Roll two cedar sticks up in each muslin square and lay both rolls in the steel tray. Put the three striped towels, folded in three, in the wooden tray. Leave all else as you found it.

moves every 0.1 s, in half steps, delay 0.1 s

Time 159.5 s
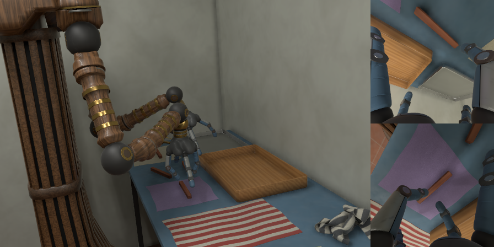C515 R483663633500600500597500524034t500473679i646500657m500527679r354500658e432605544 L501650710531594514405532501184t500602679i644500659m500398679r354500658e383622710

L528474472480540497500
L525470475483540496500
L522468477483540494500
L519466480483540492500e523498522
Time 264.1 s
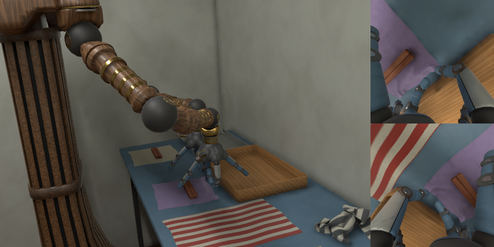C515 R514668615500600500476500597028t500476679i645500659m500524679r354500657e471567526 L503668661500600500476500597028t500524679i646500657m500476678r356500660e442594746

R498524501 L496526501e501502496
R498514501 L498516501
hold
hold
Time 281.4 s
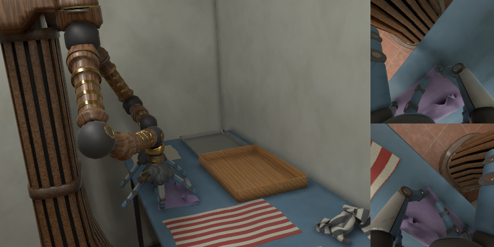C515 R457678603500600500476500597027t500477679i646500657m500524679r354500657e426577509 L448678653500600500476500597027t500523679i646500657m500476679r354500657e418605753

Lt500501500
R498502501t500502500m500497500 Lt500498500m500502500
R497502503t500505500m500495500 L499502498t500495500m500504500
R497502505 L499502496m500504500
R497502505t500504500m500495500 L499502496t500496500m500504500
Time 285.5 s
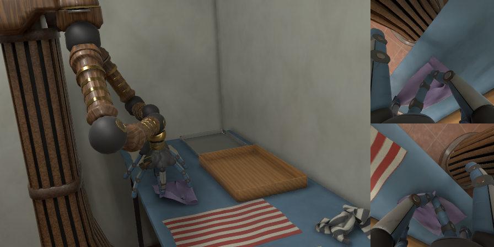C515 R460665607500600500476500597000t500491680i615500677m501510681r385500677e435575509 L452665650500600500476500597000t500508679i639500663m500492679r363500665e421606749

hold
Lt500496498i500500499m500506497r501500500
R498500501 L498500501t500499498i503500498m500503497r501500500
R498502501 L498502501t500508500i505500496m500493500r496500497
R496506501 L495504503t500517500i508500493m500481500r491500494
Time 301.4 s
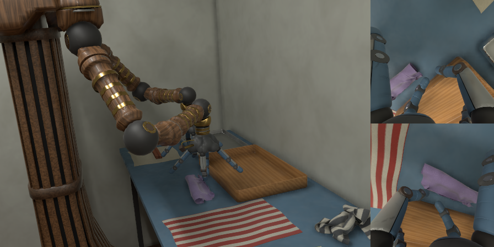C515 R505657620501600500521500598029t500476679i646500658m500524679r357500661e453586530 L493655689500600500476500597029t500524678i643500660m500476679r354500658e426590772

R481488512500528500500r495500496 L477486558
R481488512500526500500 L476488556
R481490512500526500500r498500498 L476486556
R481490512498528500500 L478486556
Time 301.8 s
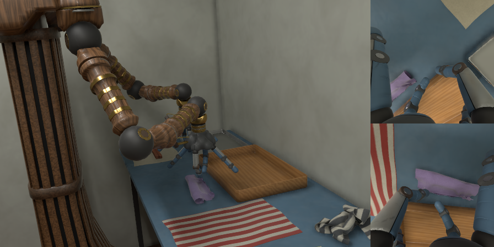C515 R501655623500600500541500591028t500476679i646500658m500523679r354500657e449591533 L488652701500600500476501597029t500524678i643500660m500476679r355500658e418588781

R481490512498526500500 L478488554
R485492509500520500500 L481490543
R488494505500514500500 L486492530
R493496502500508500500 L492496515
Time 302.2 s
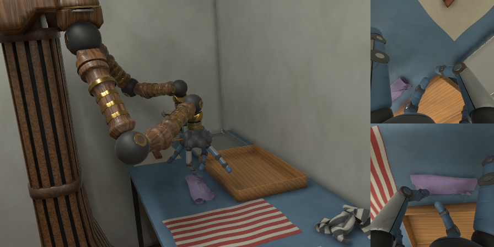C515 R498653625501600500557500582028t500476679i646500658m500523679r354500657e445595536 L484650712500600500476501597029t500524678i643500660m500476679r354500658e411586787

L497498505
hold
hold
hold
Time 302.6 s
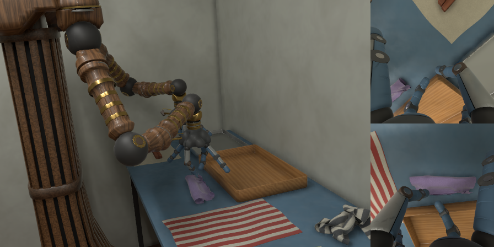C515 R498653625500600500559500581028t500476679i646500658m500523679r354500657e445595536 L483650714500600500476500597029t500524678i643500660m500476679r354500658e410585788

hold
L499500498
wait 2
L498498500
hold
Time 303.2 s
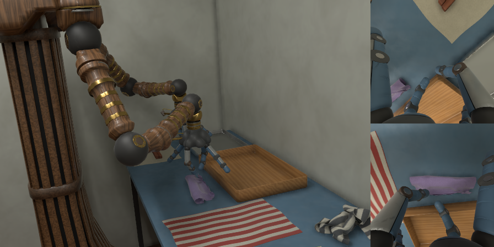C515 R498653625500600500559500581028t500476679i646500658m500523679r354500657e445595536 L483650713500600500476500597029t500524678i643500660m500476679r354500658e411586788

hold
R501496488500496500500 L499498489500494500500t500506501m500494500
R505494472500492500500 L502498476500486500500t500511501m500488500
R509492455500488500500 L504500460500478500500t500515500m500484500
R512492443500484500500 L506500452500470498500t500512500m500487500
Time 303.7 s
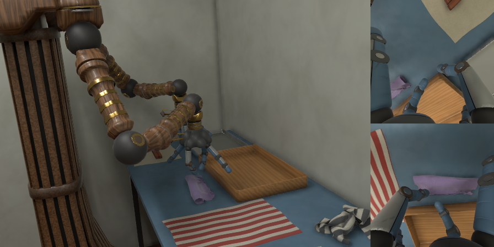C515 R500651618501600500552500585028t500476679i646500658m500523679r354500657e445592531 L484650707500600499463500593055t500538679i643500660m500463679r354500658e412589783

R513490437500482500500 L507500446500468498500
R513490439500482500500e489470460 L507498446500470500500t500502500m500497500e526524453
R512490441500482500500 L505498448500470500500e535510465
R512490441500482500500 L506500450500470498500e540500473
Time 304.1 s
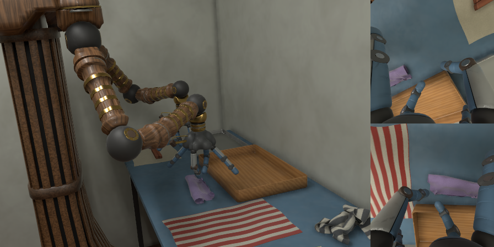C515 R503650605500600500541500591028t500476679i646500658m500523679r354500657e442585521 L486650696500600500444500583064t500542679i643500660m500458679r354500658e418594773

R512490441500482500500 L506500450500470498500e533504467
R512490441500484500500 L507500448500470500500e533502467
R510490445500484500500 L505502446498470500500e539498468
R509492449500482500500 L505502446499470498500e530508462
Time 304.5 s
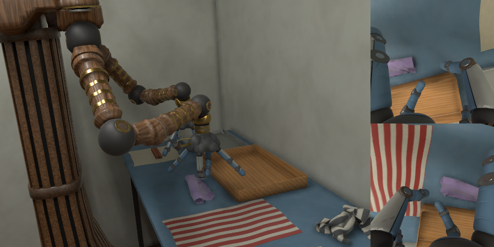C515 R506648592500600500528500596028t500476679i646500658m500523679r354500657e438576512 L488650684499600500426499567064t500542679i643500660m500458679r354500658e426594766

R510492453498482500500 L504504443499470498500e519520449
R506492458500482500500 L502506441500470500500
R506494458500482500500 L504508441500470500500
R505496456500480500500 L505508439499470498500
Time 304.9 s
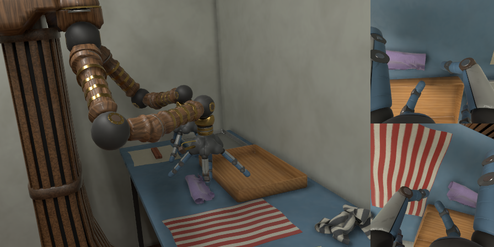C515 R508647582500600500514500599028t500476679i646500658m500523679r354500657e436570506 L489652670499600501412499547064t500542679i643500660m500458679r354500658e430599754

R504496458500480500500 L505508439499470498500
R504494458500482500500 L504508441499470498500
R506494458500482500500 L504508441500470498500e515506448
R506494458500482500500 L502508441500470498500e519502449
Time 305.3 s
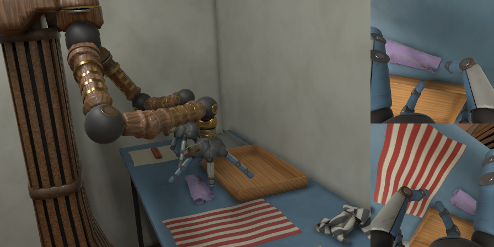C515 R510646572500600500499500600028t500476679i646500658m500523679r354500657e434563501 L491654657499600501403499524064t500542679i643500660m500458679r354500658e433602741

R506494458499482498500 L504508441499470498500e517504449
R504494458499482498500 L505508439499470498500e515504448
R504494460500482500500 L505508439499470498500e515500448
R504494458500482500500 L504510443499470498500e514498452
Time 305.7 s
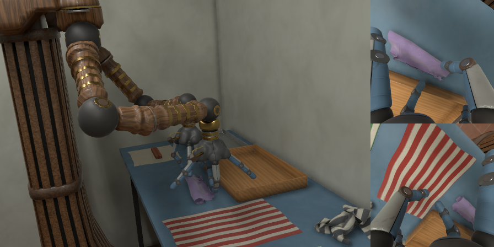C515 R511645562500600500484500599028t500476679i646500658m500523679r354500657e431557497 L492656643499600501400499500064t500542679i643500660m500458679r354500658e437602729

R505496462500486500500 L503524453499476498500
R504496468500490500500 L502536467499484498500
R503496480 L499538485499492498500
R501498488 L499534498
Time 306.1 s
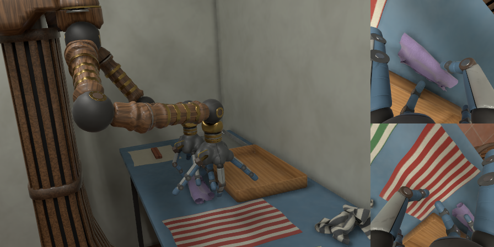C515 R513645554500600500476500597028t500476679i646500658m500523679r354500657e430553495 L493664635499600501401500486064t500542679i643500660m500458679r354500658e437603722

R499498496 L497520503
hold
L498498501498500500500
hold
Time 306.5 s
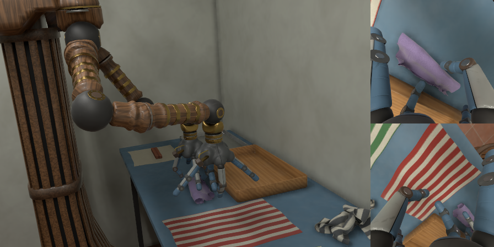C515 R513645554500600500476500597028t500476679i646500658m500523679r354500657e429553495 L493666635500600500401500486064t500542679i643500660m500458679r354500658e436604722

hold
L498502501
L496508501
L496512501500502500500
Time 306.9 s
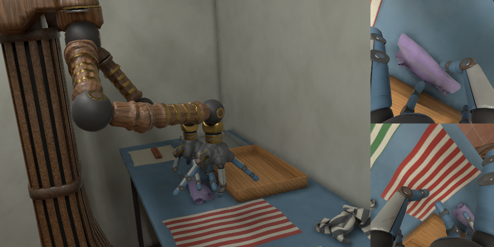C515 R513645554500600500476500597028t500476679i646500658m500523679r354500657e429553495 L493668635500600500401500486064t500542679i643500660m500458679r354500658e435604722

L496516501
L496518501
L496518501
L496518501500502498500
